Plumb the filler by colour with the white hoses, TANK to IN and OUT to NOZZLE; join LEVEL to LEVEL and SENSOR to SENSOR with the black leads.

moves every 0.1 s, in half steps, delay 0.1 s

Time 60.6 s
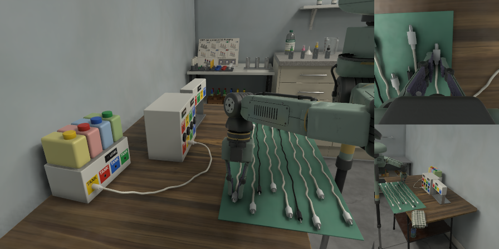C522 R529611402494598480404500528015e578538337

R498470500500502500500
R490446504500506500500
R470452511500518500500
R449470518500530500500
R439484522500536500500e463494519
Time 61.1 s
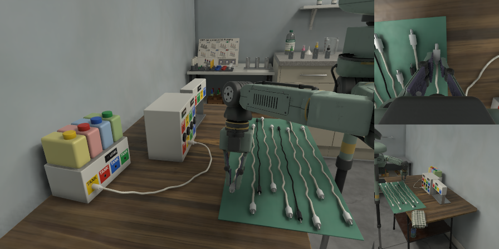C522 R526603403493598481406500534015e578535338

R439490524500536502500e463494521
R441490524500538502500e465498521
R441492522500538502500e467500521
R439492522500536502500
R439490524500538500500
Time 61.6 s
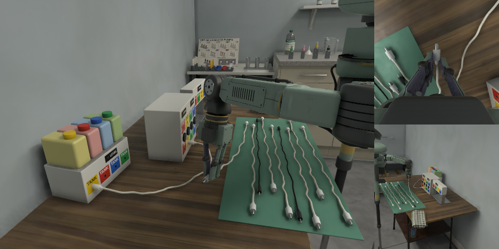C522 R508600409486598484425500567015e566534345

R441490522500538500500
R439492522502536502500
R439492522502536502500e471504521
R443492522500536502500e471500523
R443492520500538502500e473500523
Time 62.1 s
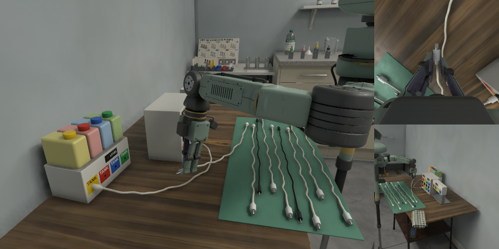C522 R491597415482598490452500588015e557536351

R447494518500538502500
R449494516500538502500
R453494514500536500500
R458496513500536500500
R460498511500538502500
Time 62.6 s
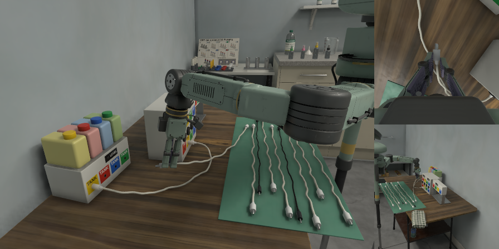C522 R479596420480598496482500598015e552537355

R464498507500538502500
R468498505500536500500e490506510
R468500505500538500500e490502512
R464504507500536502500
R447518514500532502500
